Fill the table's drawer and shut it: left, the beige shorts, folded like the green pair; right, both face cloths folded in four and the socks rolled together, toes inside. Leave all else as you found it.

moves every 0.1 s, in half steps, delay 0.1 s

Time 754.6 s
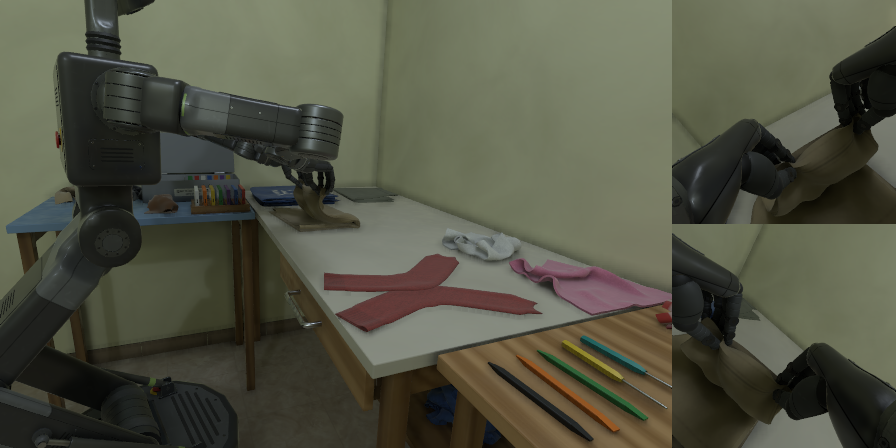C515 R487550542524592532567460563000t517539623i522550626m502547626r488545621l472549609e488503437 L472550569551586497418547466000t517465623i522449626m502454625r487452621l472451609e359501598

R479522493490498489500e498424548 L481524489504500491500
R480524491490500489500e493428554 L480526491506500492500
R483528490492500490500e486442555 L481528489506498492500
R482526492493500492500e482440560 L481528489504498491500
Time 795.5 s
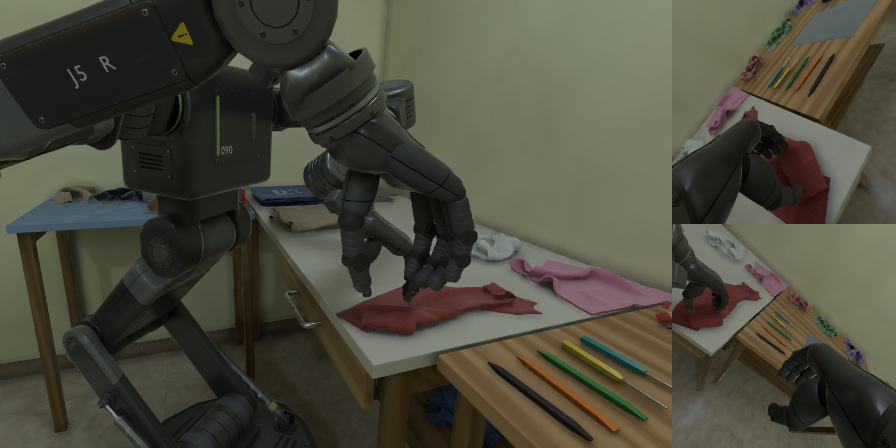C515 R510528328500600500591500540040t515520624i521574625m504574626r487575622l472577609e417504320 L522566398500600500401500510052t515487624i521420625m504420625r488419622l472417609e528488467

L497510501e499522497
L499510502e499522497
L499510502e499520497
L499510502500498500500e499518497
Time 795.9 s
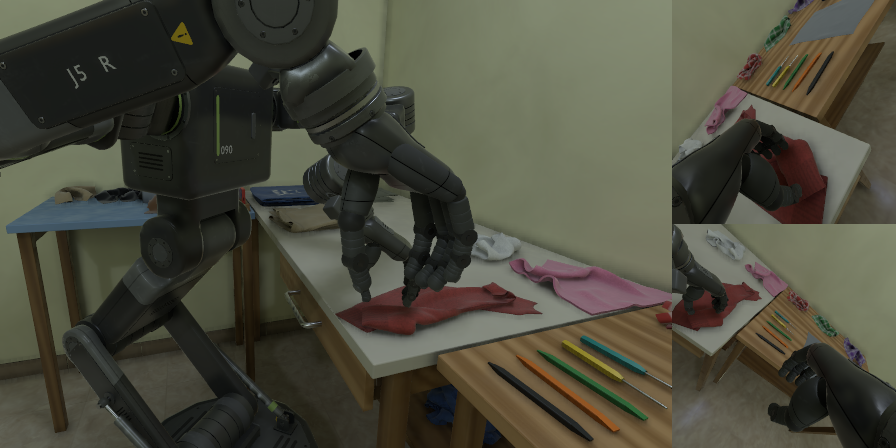C515 R510528328500600500592500540040t515520624i521574625m504574626r487575622l472577609e417504320 L522568398500600500401500510052t515487624i521420625m504420625r488419622l472417609e528491467

L497510501e500518500
L497510501e498518499
L499510502e498516499
L499510502e498518499
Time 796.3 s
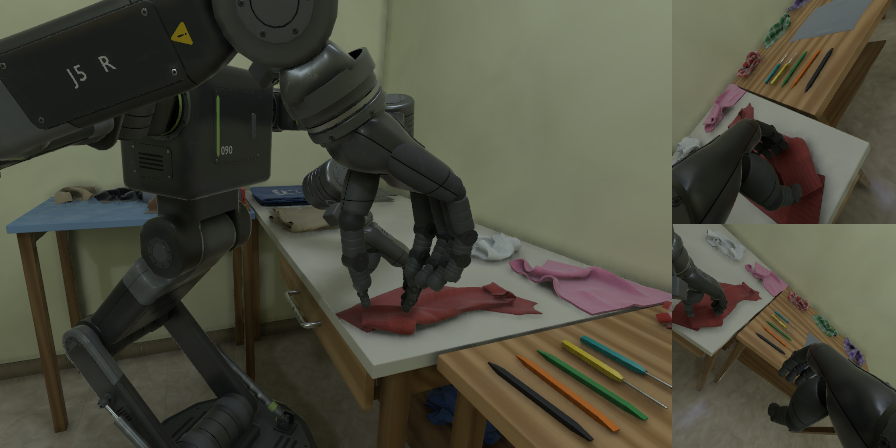C515 R510528328500600500592500540040t515520624i521574625m504574626r487575622l472577609e417504320 L521571398500600500400500509052t515487624i521420625m504420625r488419622l472417609e528495467

L499510502e501518503
L499510502e498516499
L498510504e498516499
L498508504e499514502
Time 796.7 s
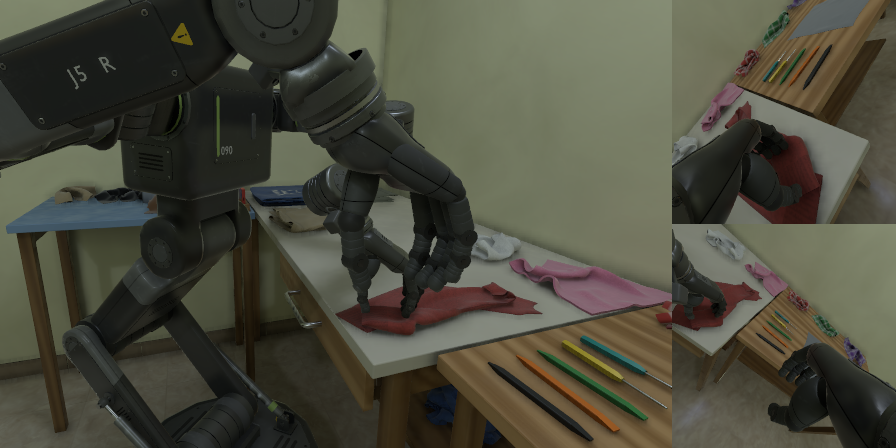C515 R510528328500600500592500540040t515520624i521574625m504574626r487575622l472577609e417504320 L521573398500600500400500509052t515487624i521420625m504420625r488419622l472417609e528498468

L498510504e499520502
L499510502e497520501
L499510502e497518501
Le498510499
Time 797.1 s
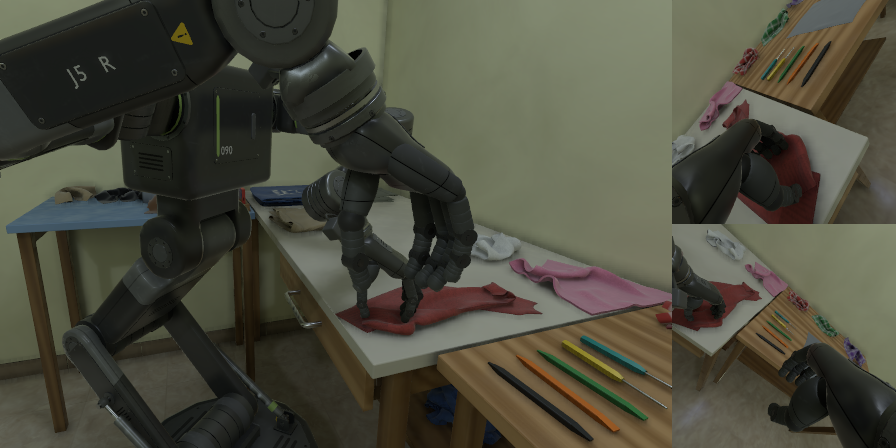C515 R510528328500600500592500540040t515520624i521574625m504574626r487575622l472577609e417504320 L521576398500600500400500509052t515487624i521420625m504420625r488419622l472417609e528502468

hold
hold
hold
Lt500496500i500503500m500503500r500504500l500504500
Lt500495500i500505500m500505500r500505500l500506500
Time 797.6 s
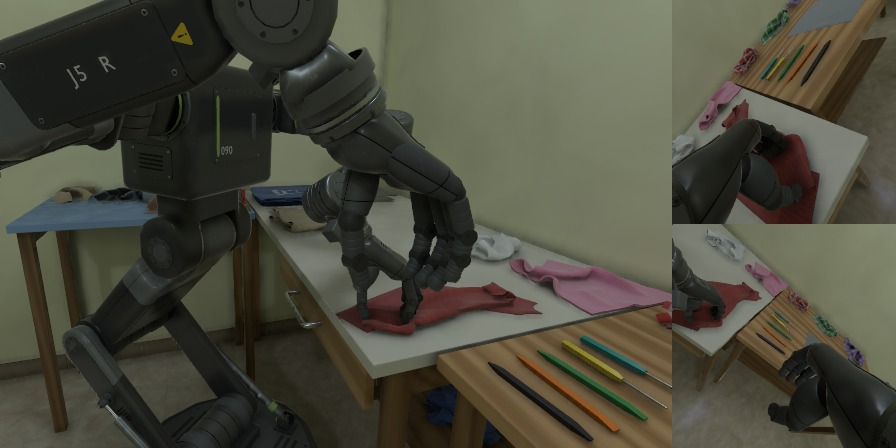C515 R510528328500600500592500540040t515520624i521574625m504574626r487575622l472577609e417504320 L521576398500600500400500509052t515487624i521420625m504420625r488420622l472417609e528503469

L501498503t500495500i500505500m500505500r500505500
Lt500496500i500505500m500505500r500505500l500505500e499508502
L502498501t500496500i500505500m500505500r500505500l500506500
Lt500496500i500505500m500505500r500505500e498518504
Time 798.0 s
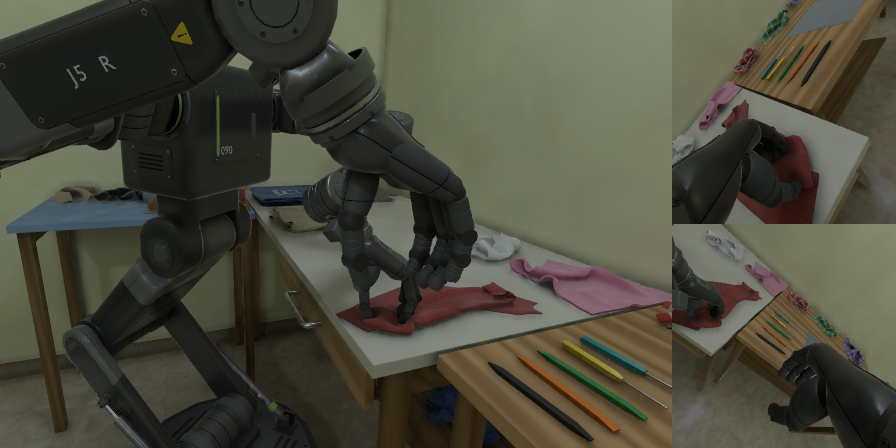C515 R510528328500600500592500540040t515520624i521574625m504574626r487575622l472577609e417504320 L522576398500600500400500509040t515481624i521426625m504426625r488426622l472424609e528504469

L501498503t500496500i500505500m500505500r500505500l500505500
Lt500496500i500505500m500505500r500505500l500505500
L504498502t500496500i500505500m500505500r500505500l500505500
Lt500496500i500505500m500505500r500505500l500505500
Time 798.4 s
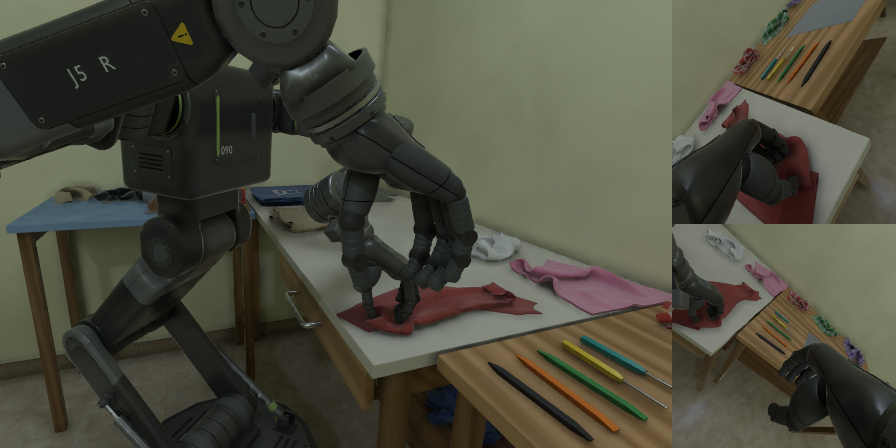C515 R510528328500600500592500540040t515520624i521574625m504574626r487575622l472577609e417504320 L522576398500600500400500509029t515476624i521432625m504433625r488433622l472431609e528506470

L503498503t500495500i500505500m500505500r500506500l500505500
L501498503t500495500i500505500m500505500r500506500l500505500
L502498501t500495500i500505500m500505500r500506500l500505500
L502498501t500495500i500505500m500505500r500506500l500505500
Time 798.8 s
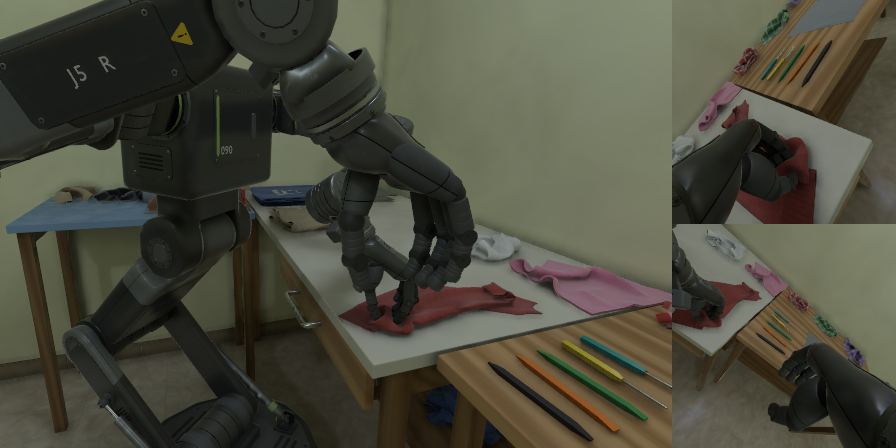C515 R510528328500600500592500540040t515520624i521574625m504574626r487575622l472577609e417504320 L523576398500600500400500509017t515471624i521439625m504439625r488440622l472438609e528506470

Lt500495500i500505500m500505500r500506500l500505500
L503498503t500495500i500506500m500506500r500506500l500505500
Lt500495500i500506500m500506500r500506500l501505500
L504498502t500495500i500506500m500506500r500506499l501505500
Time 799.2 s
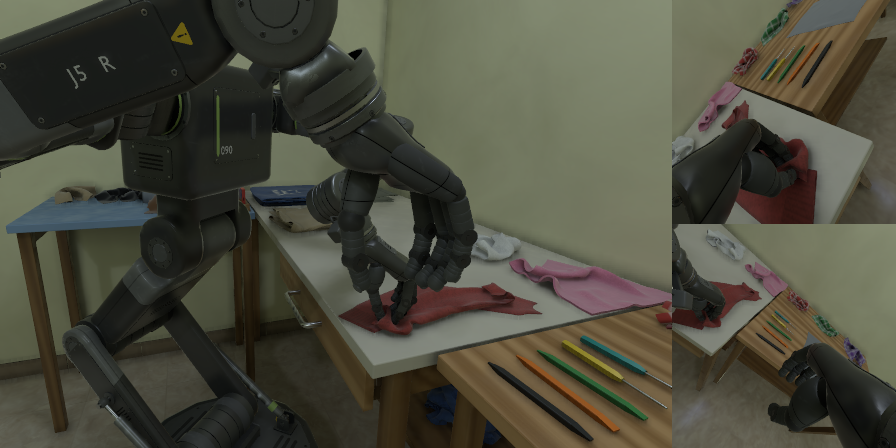C515 R510528328500600500592500540040t515520624i521574625m504574626r487575622l472577609e417504320 L523576398500600500400500509005t515465625i521445626m504445626r488448622l472444609e528506470

Lt500494500i500506499m500506500l500505500
L502498501t500493499i500506498m500506499r500503500l500505500
L501498503t500492499
L503498503t500488496i499506498m501505497
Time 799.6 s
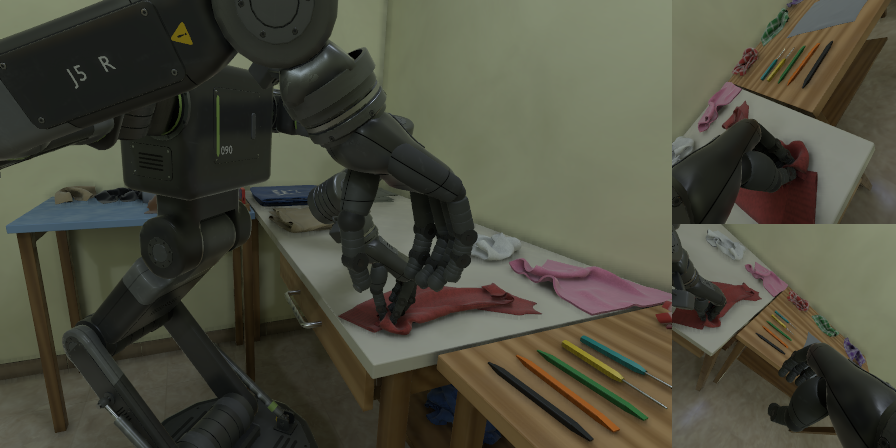C515 R510528328500600500592500540040t515520624i521574625m504574626r487575622l472577609e417504320 L524576397500600500400500509000t515464626i522450626m503450627r487453622l472450609e528506470

Lt502476491i498512496m501508496
L502498501t504465484i497519492m502511494
Lt504464482i498519491
Lm500512493
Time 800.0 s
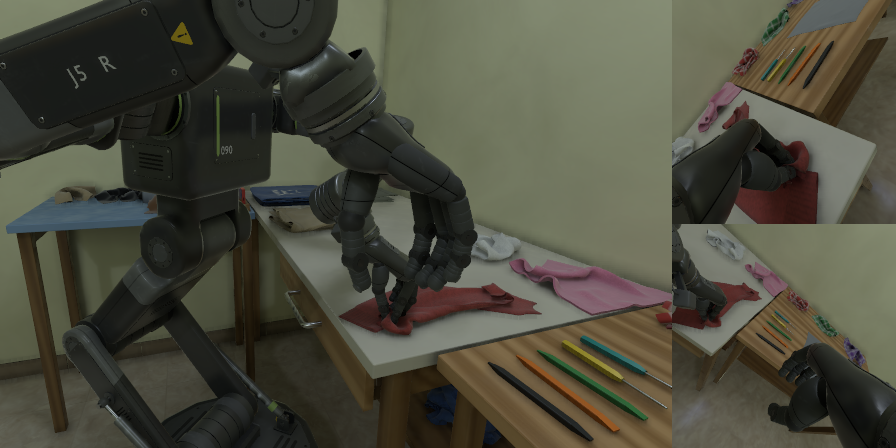C515 R510528328500600500592500540040t515520624i521574625m504574626r487575622l472577609e417504320 L524576397500600500400500509000t516462626i522451625m506450627r488453622l473451609e528506470

Li497519491
Lt503464482m496513493
L498498504
hold
hold
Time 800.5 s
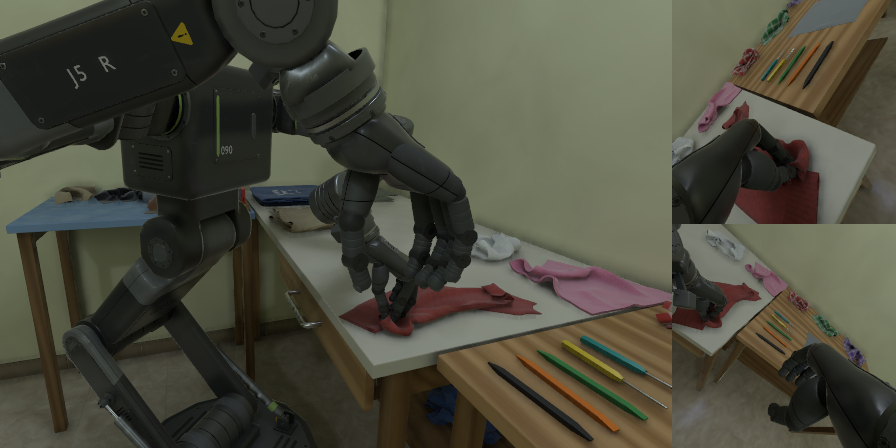C515 R510528328500600500592500540040t515520624i521574625m504574626r487575622l472577609e417504320 L524576397500600500400500509000t516462625i522450625m508449627r488453622l473451609e528506470

hold
L501484503500506500500
L505470504500514500500
L507460503500518500500
L505460504500516500500
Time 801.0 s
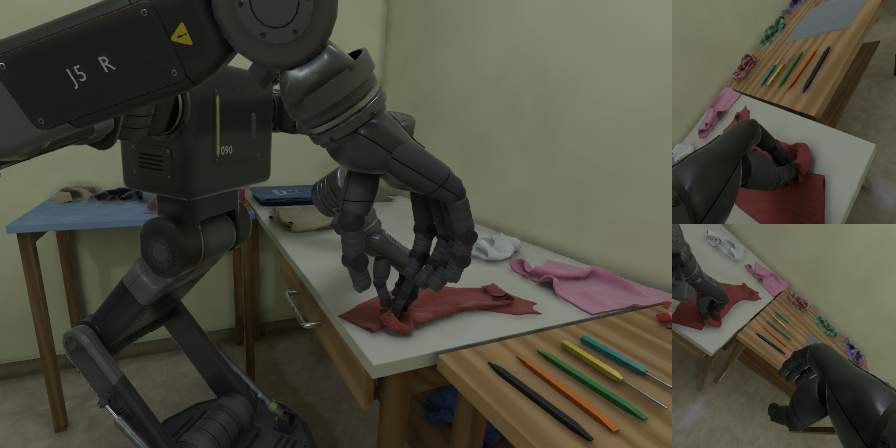C515 R510528328500600500592500540040t515520624i521574625m504574626r487575622l472577609e417504320 L525573398500600500401500516000t516462625i522451625m508449627r488453622l473451609e529504472

L505462504500516500500
L503466503500516500500
L503476503
hold
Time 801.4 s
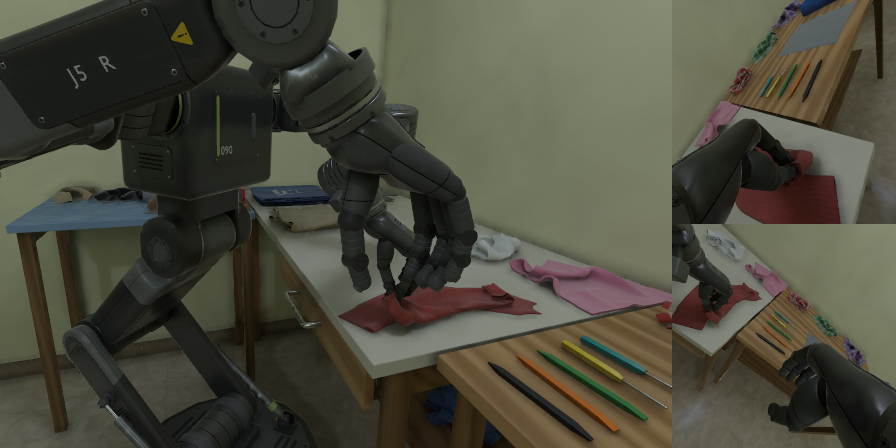C515 R510528328500600500591500540040t515520624i521574625m504574626r487575622l472577609e417504320 L526565398500600500404500527000t516462625i522451625m507449627r488453622l473451609e532499476

hold
hold
hold
hold
hold
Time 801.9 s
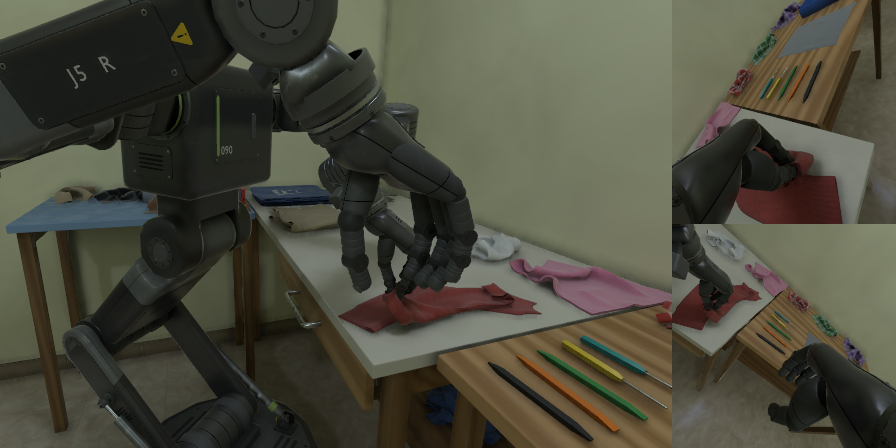C515 R510528328500600500592500540040t515520624i521574625m504574626r487575622l472577609e417504320 L526565398500600500404500527000t516462625i522451625m507449627r488453622l473451609e532498476

hold
hold
hold
hold
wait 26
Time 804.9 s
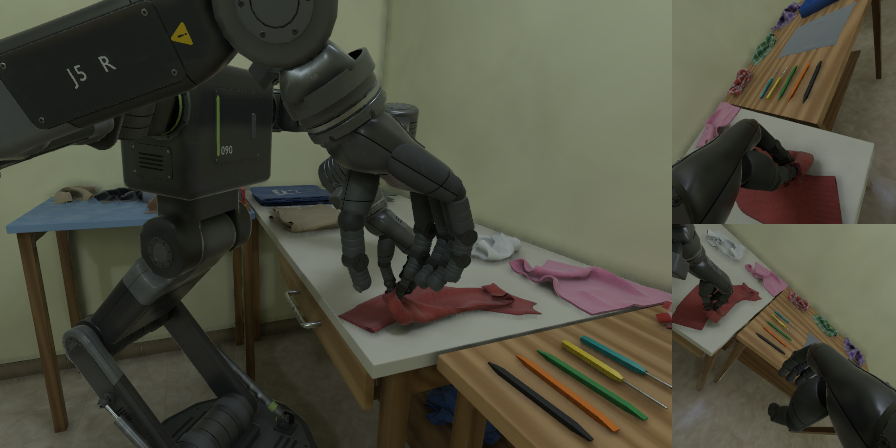C515 R510528328500600500592500540040t515520624i521574625m504574626r487575622l472577609e417504320 L526565398500600500404500527000t516462625i522451625m508449627r488453622l473451609e532498476

hold
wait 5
L505490504500510500500
L508484506500520500500
L511480509500524500500
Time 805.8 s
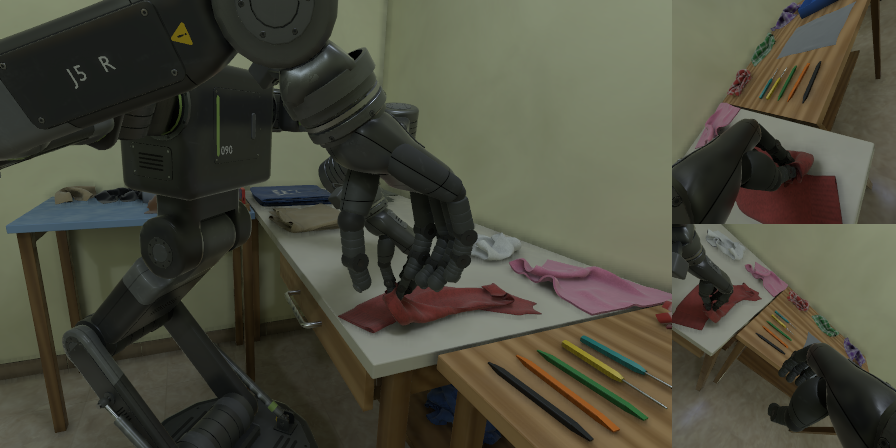C515 R510528328500600500592500540040t515520624i521574625m504574626r487575622l472577609e417504320 L526565398500600501404500529000t516462625i522451625m508449627r488453622l473451609e532498477

L510480511497526501500
L510480511497526501500
L513480510500528500500
L511480509500528500500e509478533
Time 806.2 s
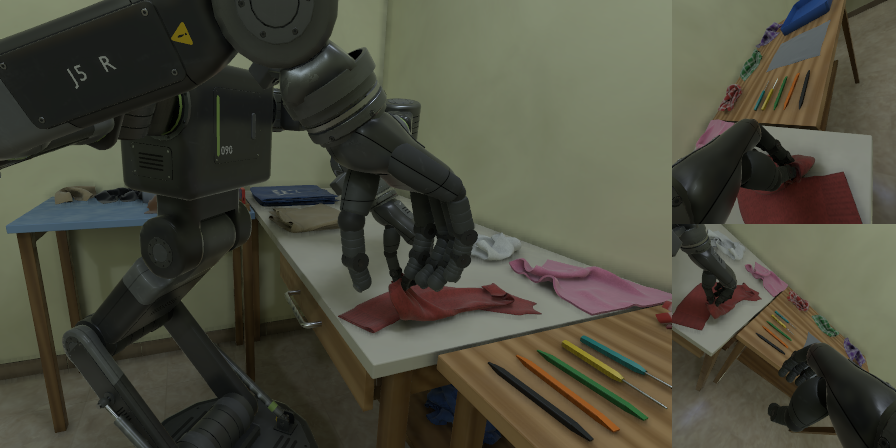C515 R511528328500600500591500540040t515520624i521574625m504574626r487575622l472577609e417504320 L529561400500600500411500546000t516462625i522451625m507449627r488453622l473451609e535495484

L513480510500528500500
L512480512500530500500
L509478513499532502500
L509480513497532501500
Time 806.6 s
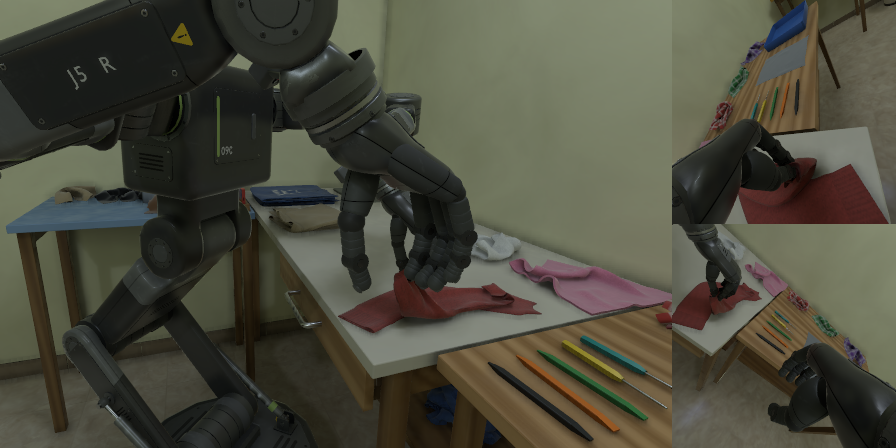C515 R510528328500600500592500540040t515520624i521574625m504574626r487575622l472577609e417504320 L532557401500600500422500563000t516462625i522451625m507449627r488453622l473451609e536491491

L509482513498532499500
L508484512500532500500
L506484511500534500500e501482527
L504486511500534500500
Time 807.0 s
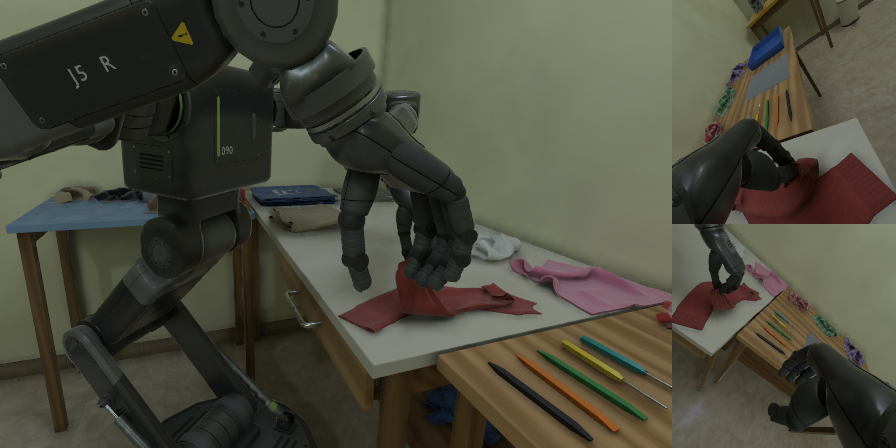C515 R510528328500600500591500540040t515520624i521574625m504574626r487575622l472577609e417504320 L534554404500600500439500579000t516462625i522451625m507450627r488453622l473451609e537489499

L503490512500534500500
L501494512499534502500
L500494513499534502500
L499496513500536500500
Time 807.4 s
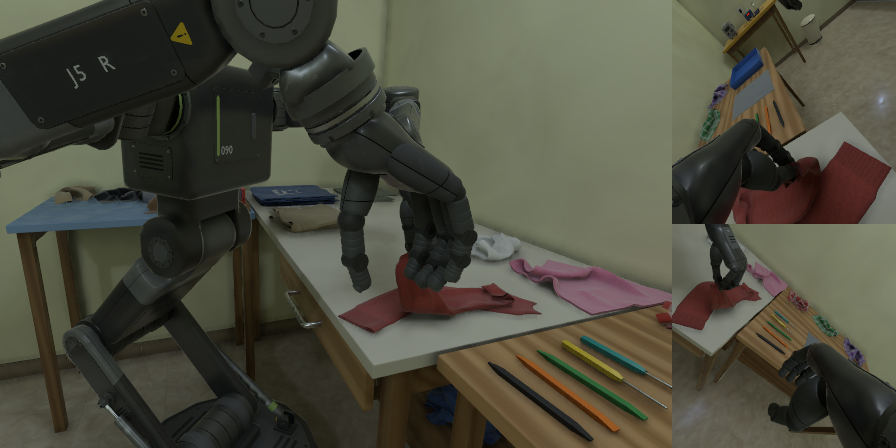C515 R510528328500600500592500540040t515520624i521574625m504574626r487575622l472577609e417504320 L534552405500600500460500592000t516462625i522451625m507450627r488453622l473451609e537487504

L497498512500536500500
L497498512500536500500e500498511
L496498514498536499500e500500511
L496498514498536499500
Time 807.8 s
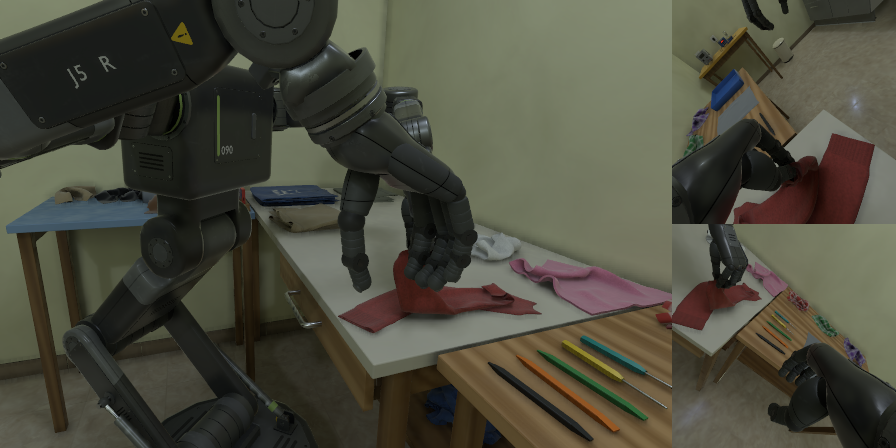C515 R510528328500600500591500540040t515520624i521574625m504574626r487575622l472577609e416504320 L534552407499600500485499599000t516462625i522451625m507450627r488453622l473451609e537486508

L496500514500536500500
L496498514500536500500
L496496514500536500500
L493498515500536500500
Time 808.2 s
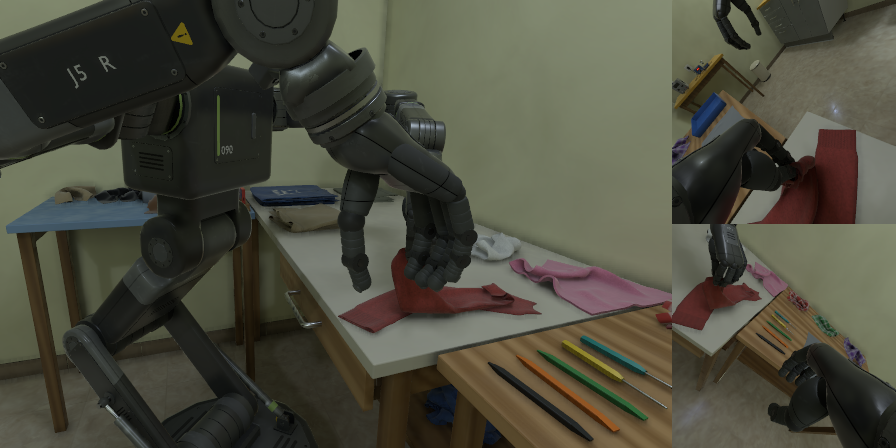C515 R510528328500600500592500540040t515520624i521574625m504574626r487575622l472577609e416504320 L533552410500600500510500599000t517462625i522451625m507450627r488453622l473451609e537489510

L493498515500536500500
L493498515500536500500
L496498514500536500500
L496500514500534500500
